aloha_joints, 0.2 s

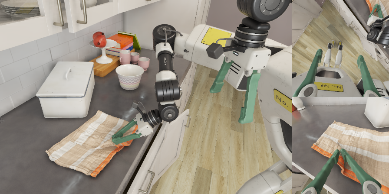R joints -52 139 60 125 -59 -63 -9, 639 -286 45, 81 -8 -58, -10 -100 0, 3. L joints 169 -4 -86 94 -84 52 -167, 357 -58 357, -4 -1 -100, 0 -100 1, 124. Torso joints 430. Camera 694 305 643, -23 -81 -55, -97 24 6
[2.957, -0.066, -1.497, 1.636, -1.467, 0.905, -2.921, 1.00, -0.914, 2.420, 1.049, 2.182, -1.023, -1.099, -0.155, 0.02, 0.430]

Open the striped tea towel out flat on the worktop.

[2.958, -0.067, -1.497, 1.636, -1.467, 0.905, -2.921, 1.00, -0.903, 2.418, 1.050, 2.179, -1.090, -1.083, -0.085, 0.04, 0.430]
